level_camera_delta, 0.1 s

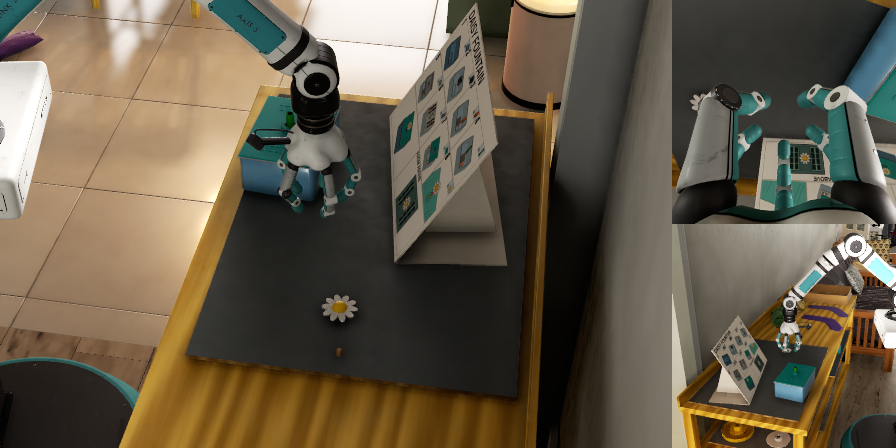R -31 1214 1432, 0 100 0, 78 -1 63, 61, tips 0 -39 146, 37 -12 146, 22 31 146, -23 31 147, -37 -12 146. Base. Camera 1338, 0 67 75, 100 0 0

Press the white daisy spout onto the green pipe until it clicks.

R513515448500496500501t500500500i500500500m500499500r500499500l500500500 B500500500
